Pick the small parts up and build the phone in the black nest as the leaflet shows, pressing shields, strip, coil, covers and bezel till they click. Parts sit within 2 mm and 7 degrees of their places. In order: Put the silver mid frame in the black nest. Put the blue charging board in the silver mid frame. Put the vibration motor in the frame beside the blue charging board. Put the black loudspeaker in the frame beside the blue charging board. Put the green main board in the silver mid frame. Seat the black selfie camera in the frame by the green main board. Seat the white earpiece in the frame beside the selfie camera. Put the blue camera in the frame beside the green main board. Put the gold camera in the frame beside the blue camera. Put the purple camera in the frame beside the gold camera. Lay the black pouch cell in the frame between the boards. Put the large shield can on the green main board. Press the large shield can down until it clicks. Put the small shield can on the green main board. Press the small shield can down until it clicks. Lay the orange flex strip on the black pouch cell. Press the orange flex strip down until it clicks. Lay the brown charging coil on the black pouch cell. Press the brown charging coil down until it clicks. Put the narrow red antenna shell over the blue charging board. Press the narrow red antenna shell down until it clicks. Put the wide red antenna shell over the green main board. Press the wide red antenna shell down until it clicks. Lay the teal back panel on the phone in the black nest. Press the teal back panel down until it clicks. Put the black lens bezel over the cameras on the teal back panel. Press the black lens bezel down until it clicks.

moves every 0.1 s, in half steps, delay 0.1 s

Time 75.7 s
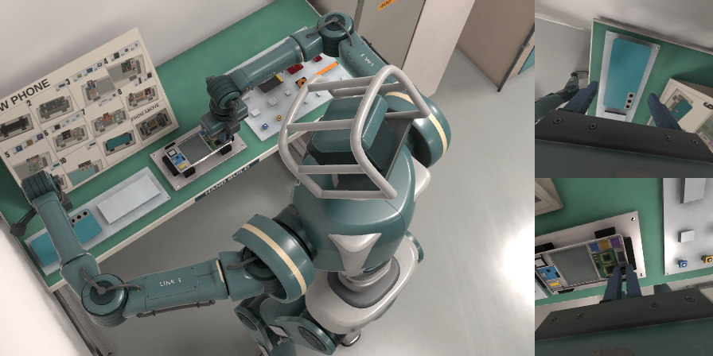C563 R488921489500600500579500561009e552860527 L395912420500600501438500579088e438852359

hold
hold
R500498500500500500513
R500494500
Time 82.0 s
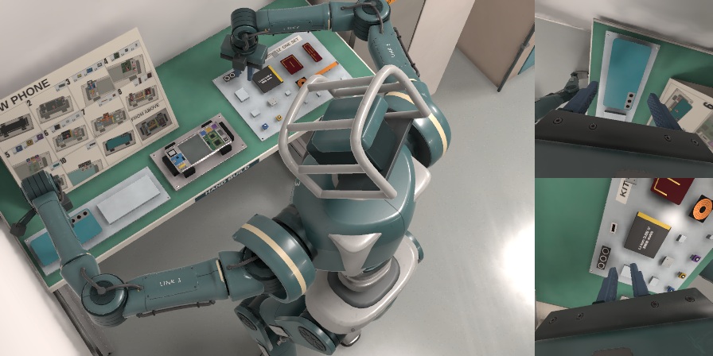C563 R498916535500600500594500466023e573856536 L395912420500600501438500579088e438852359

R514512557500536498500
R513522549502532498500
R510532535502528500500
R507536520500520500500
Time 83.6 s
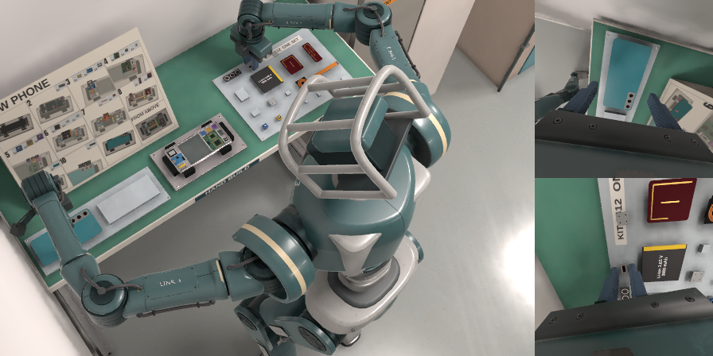C563 R502926549500600500572500431019e575860536 L395912420500600501438500579088e438852359

R500508500502508500500
R500508502502506500500
R500506500
hold
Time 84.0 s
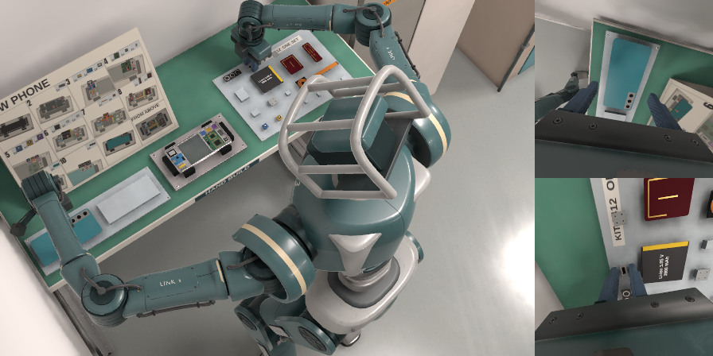C563 R502927549500600500568500427019e575861536 L395912420501600501438500579088e438852359

hold
R500500500500500500490
hold
hold
R500500500500500500497
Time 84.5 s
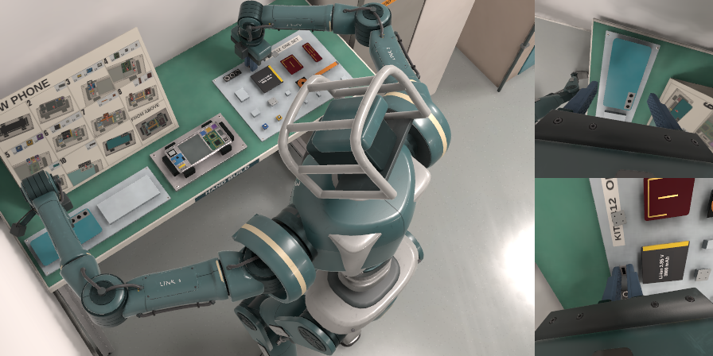C563 R502928549500600501568500427010e575861536 L395912420501600501438500579088e438852359

hold
hold
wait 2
R500488500
R500474498500498500500
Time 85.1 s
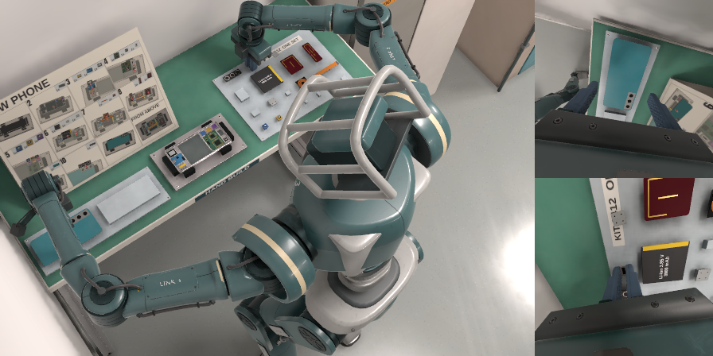C563 R502927549500600500568500427010e575861536 L395912420501600501438500579088e438852359

R497462492500488500500
R493456483498476500500
R490462469498470500500
R487474457500466500500
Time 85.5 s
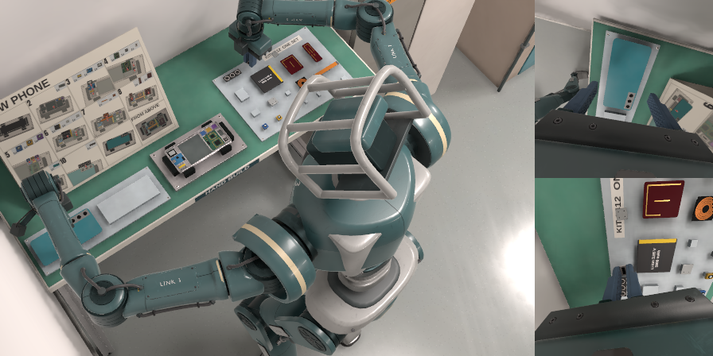C563 R501919547500600500577500436010e575858536 L395912420501600501438500579088e438852359

R483484451500464500500
R483492453498464500500
R483498453498464500500
R485500453500466500500
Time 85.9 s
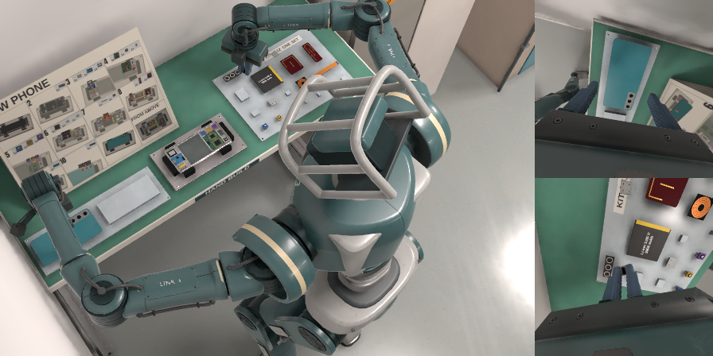C563 R498916536500600500591500460010e573856536 L395912420501600501438500579088e438852359

R485500453500466500500
R485500453498464500500
R485500455498464500500
R487500457500464500500
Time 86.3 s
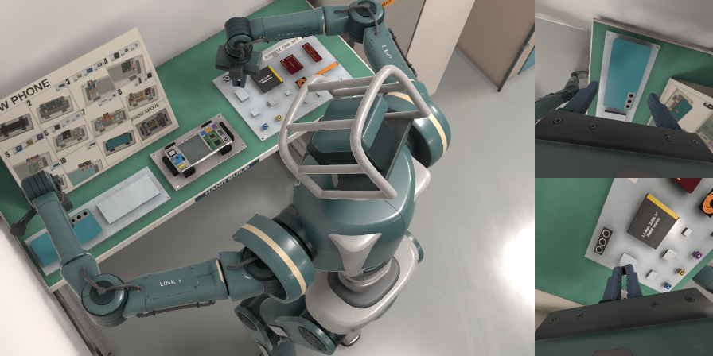C563 R495916526500600500599500485010e569857535 L395912420501600501438500579088e438852359

R485500455500464500500
R485500455500466500500
R485500455498466500500
R485500455498464500500
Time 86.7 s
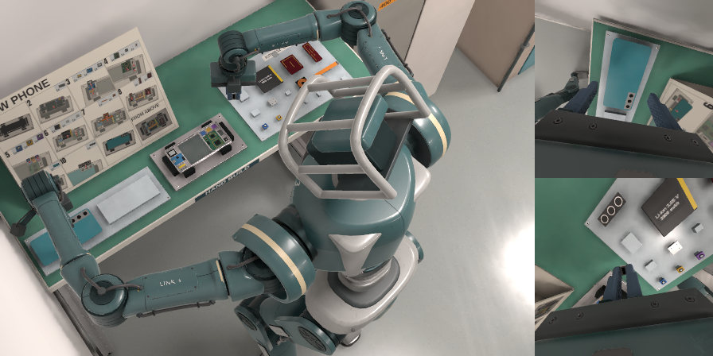C563 R491916516500600500599500513010e565857533 L395912420501600501438500579088e438852359

R485500453500464500500
R485500451500466500500
R483500449500464500500
R481502449500466500500
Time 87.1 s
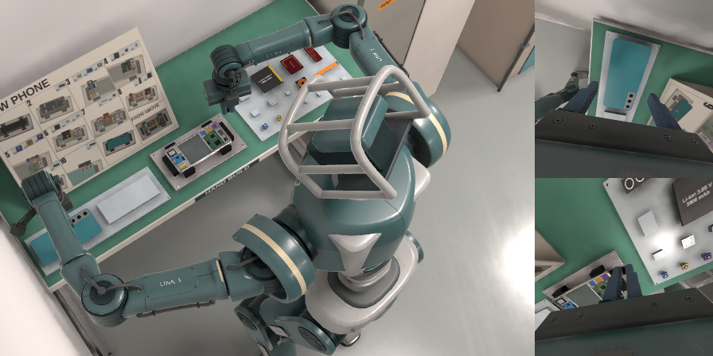C563 R488916505500600500592500539010e559857531 L395912420500600501438500579088e438852359

R483506451500470500500
R487510457498474500500
R490516469498480500500
R495518484500490500500
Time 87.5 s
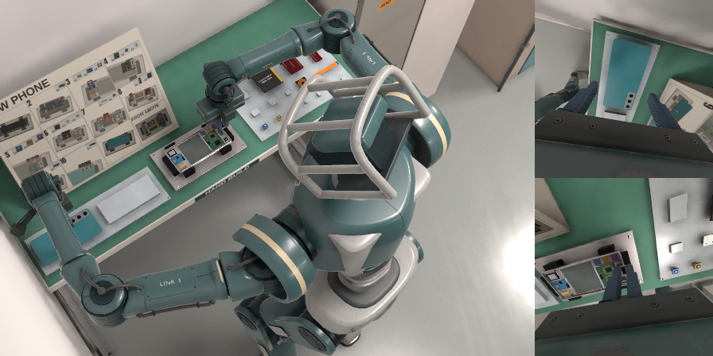C563 R485918495500600500581500559010e553858527 L395912420500600501438500579088e438852359

R498514494500496500500
R500508498
hold
hold
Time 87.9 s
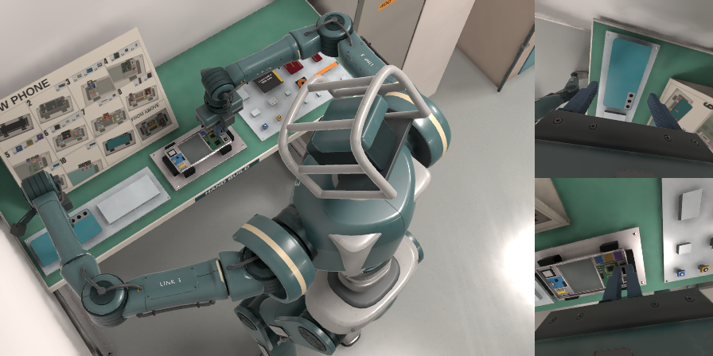C563 R484920494500600500579500561010e551859526 L395912420500600501438500579088e438852359

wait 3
R500502500
hold
R500504500
hold
hold
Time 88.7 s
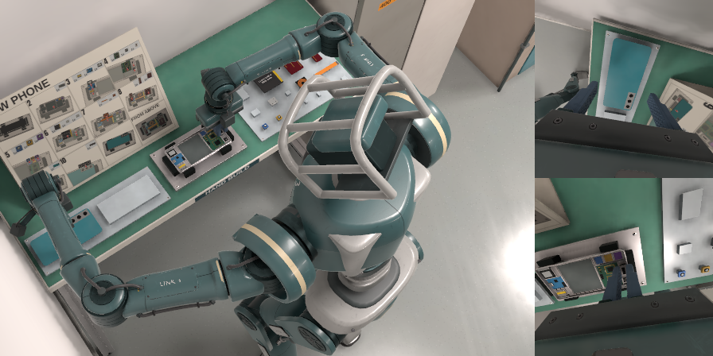C563 R485921494500600500579500561010e551860526 L395912420501600501438500579088e438852359

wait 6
R498498500
hold
hold
R502502500
hold
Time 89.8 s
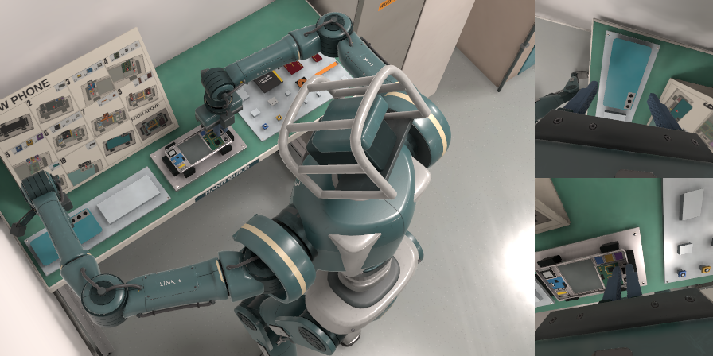C563 R484921494500600500579500561010e551860526 L395912420501600501438500579088e438852359

hold
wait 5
R500500500502500502505
hold
R500500500500500500500
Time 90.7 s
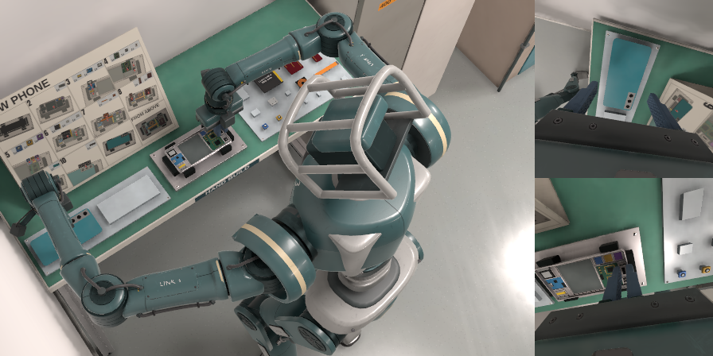C563 R485921494500600500579500561012e551860526 L395912420501600501438500579088e438852359

hold
R498498500500500500514
R500492500
R500488500
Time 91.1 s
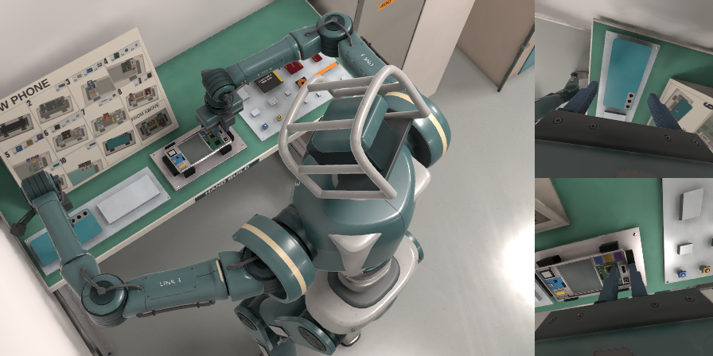C563 R484921494500600500579500561024e551860526 L395912420501600501438500579088e438852359

R500488500
R500492500
R500496500
hold
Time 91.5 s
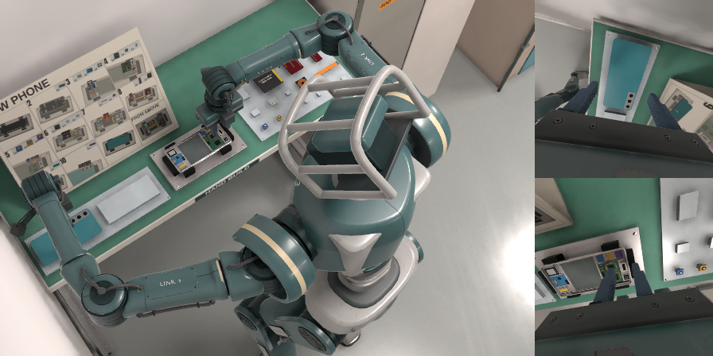C563 R484918494500600500579500561029e551858527 L395912420501600501438500579088e438852359

hold
hold
hold
R500500500500500500471
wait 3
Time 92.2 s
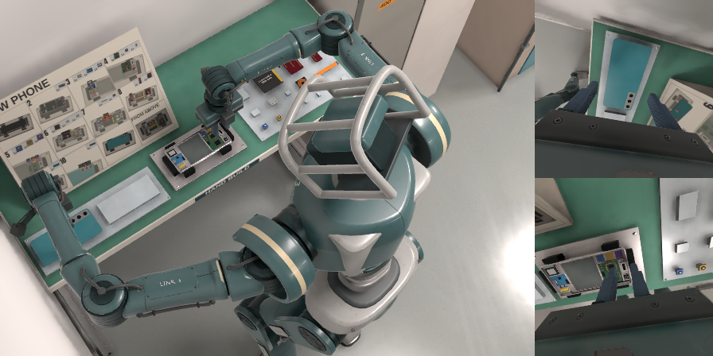C563 R484918494500600500579500561019e551858527 L395912420501600501438500579088e438852359

hold
hold
R498506498
R494512498
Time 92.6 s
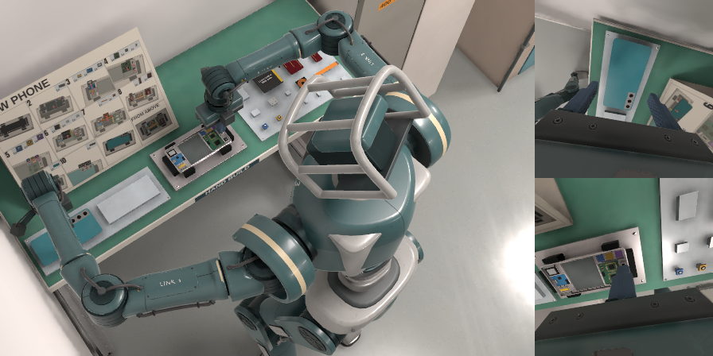C563 R484918494500600500579500561000e551858527 L395912420500600501438500579088e438852359

R494516498
R496512498
R498508498
R500504500
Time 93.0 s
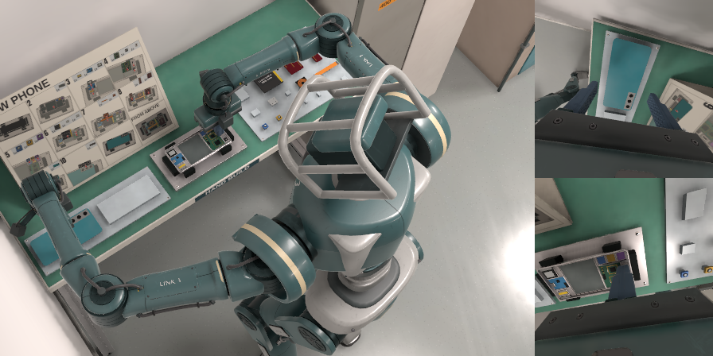C563 R483921493500600500579500561000e550860526 L395912420501600501438500579088e438852359

hold
R498504502
hold
R498504504
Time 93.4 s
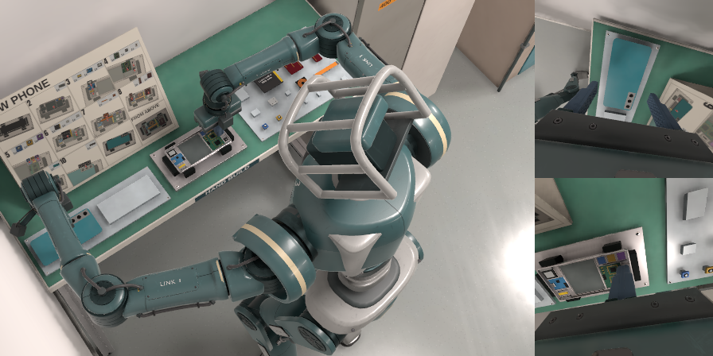C563 R483921493500600500579500561000e550860526 L395912420500600501438500579088e438852359

hold
R500500502500500500500
R500498500
R500496500
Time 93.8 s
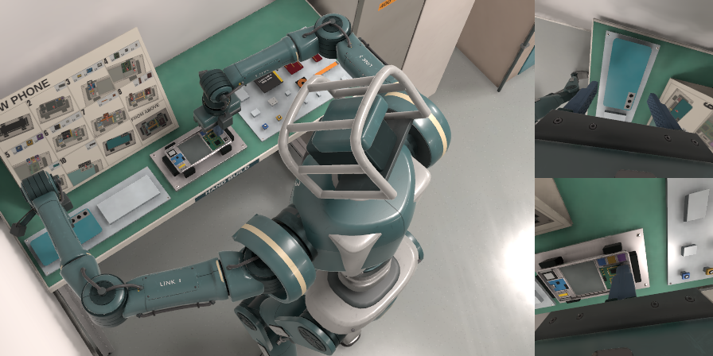C563 R483922493500600500579500561000e550860526 L395912420501600501438500579088e438852359

R500492500
R500488500
R500486500500500500527
R500488500
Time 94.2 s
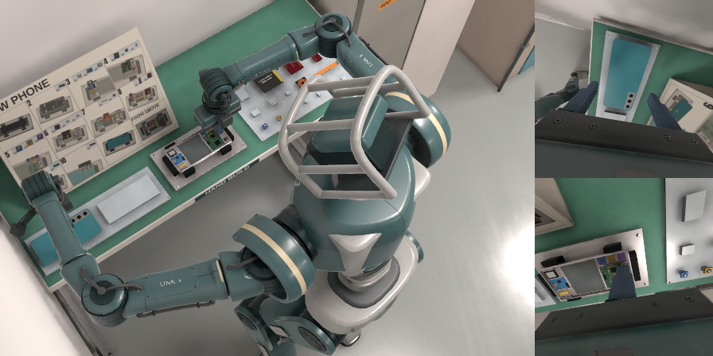C563 R483920494500600500579500561000e550859526 L395912420501600501438500579088e438852359

R500492500
R500496500
hold
hold
